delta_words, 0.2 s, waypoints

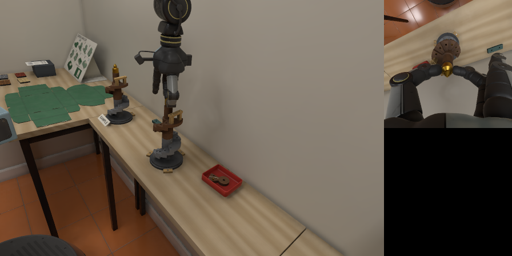R -49 315 701, 0 100 0, -25 0 97, 20, tips 0 -25 158, 30 105 172, 0 19 160, -30 95 176. Camera 550, 4 50 86, 100 -9 0

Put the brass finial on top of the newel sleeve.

R left 1 near 2 cw 23 close 14t500505498i500504497m500491496r500500500
